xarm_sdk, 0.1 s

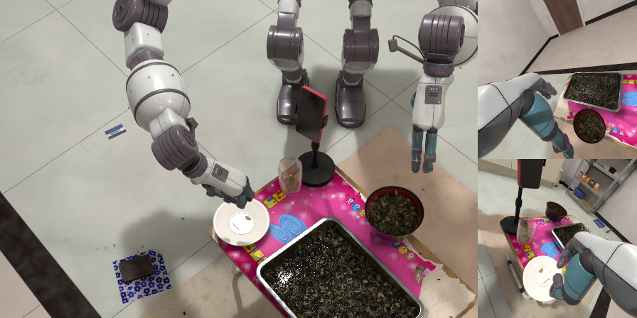R 687 -208 437, -5 -4 -100, 22 97 -5, 6, tips 24 37 133, 27 73 134, 8 54 92. L 636 234 659, 0 0 -100, -100 0 0, 119, tips 21 14 152, 30 -130 154, 6 -130 154. Camera 1689 31 2084, -56 -11 -82, -11 99 -6
right.set_servo_cartesian([687.2, -208.0, 436.7, -177.1, -2.5, 167.3])
right.set_gripper_position(43)
right.move_thumb(24.1, 37.1, 132.5)
right.move_index(27.0, 72.6, 134.2)
right.move_middle(8.4, 54.3, 92.0)
left.set_servo_cartesian([635.6, 234.3, 658.8, 180.0, 0.1, -90.0])
left.set_gripper_position(850)
left.move_thumb(21.4, 13.5, 151.9)
left.move_index(30.0, -129.6, 153.6)
left.move_middle(5.8, -130.1, 154.5)

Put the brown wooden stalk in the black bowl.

right.set_servo_cartesian([694.6, -201.1, 414.7, -177.4, -2.9, 177.3])
right.set_gripper_position(35)
right.move_thumb(24.1, 39.1, 133.6)
right.move_index(26.6, 73.6, 135.2)
right.move_middle(8.4, 54.3, 93.8)
left.set_servo_cartesian([635.5, 234.5, 658.8, 180.0, 0.0, -90.0])
